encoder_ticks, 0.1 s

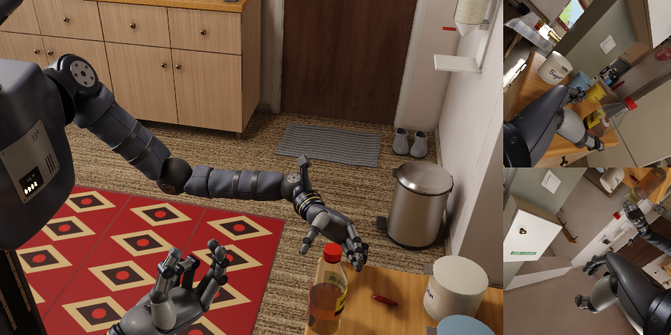R joints 16 13 15 114 -70 53 -62, 525 -222 1262, 20 35 92, 58 71 -39, 48, tips 15 15 124, 24 78 125, 6 78 125, -10 40 66, -21 39 59. L joints 34 11 -8 66 92 -51 12, 684 78 1011, 0 -100 -7, -100 0 -1, 94, tips 15 7 124, 21 -102 125, 4 -101 125, -13 -102 122, -28 -101 104. Torso joints 736. Camera 703 -639 1714, -20 79 -58, 97 25 0
2225,2195,2220,3342,1252,2653,1343,48,15,15,124,24,78,125,6,78,125,-10,40,66,-21,39,59,2440,2173,1953,2799,3100,1467,2179,94,15,7,124,21,-102,125,4,-101,125,-13,-102,122,-28,-101,104,736

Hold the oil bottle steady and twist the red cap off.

2207,2190,2170,3350,1293,2573,1450,48,15,15,124,24,79,125,6,79,125,-10,40,67,-21,39,59,2452,2175,1937,2774,3116,1474,2169,94,15,8,124,21,-102,125,4,-101,125,-13,-102,122,-28,-101,104,736
